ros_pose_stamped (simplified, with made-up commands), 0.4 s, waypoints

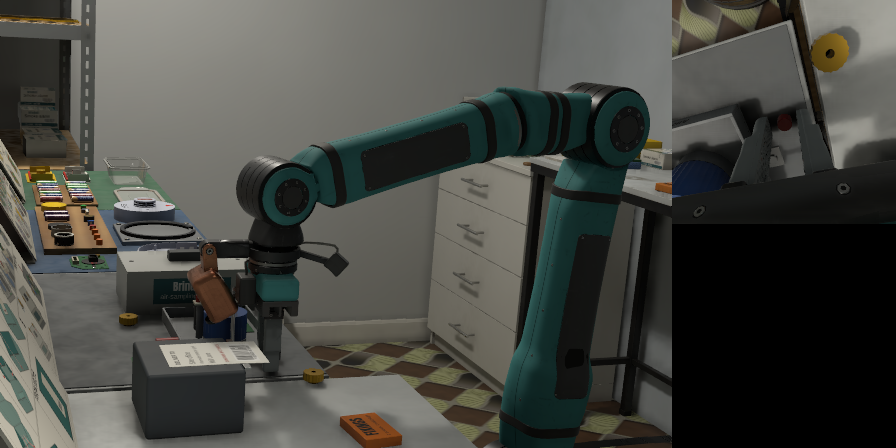R 497 136 17, 0 0 -100, -6 100 0, 24. Base. Camera 708 1407 465, -22 -95 -20, -98 21 6
pose: {position: {x: 0.4966, y: 0.1360, z: 0.0168}, orientation: {x: -0.032, y: 0.999, z: 0.001, w: 0.002}}
gripper: {position: 0.0245}
base: {forward: 0.0000, left: 0.0000, turn_left: 0.000}

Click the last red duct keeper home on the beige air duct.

pose: {position: {x: 0.4964, y: 0.1363, z: 0.0152}, orientation: {x: -0.032, y: 0.999, z: 0.001, w: 0.002}}
gripper: {position: 0.0005}
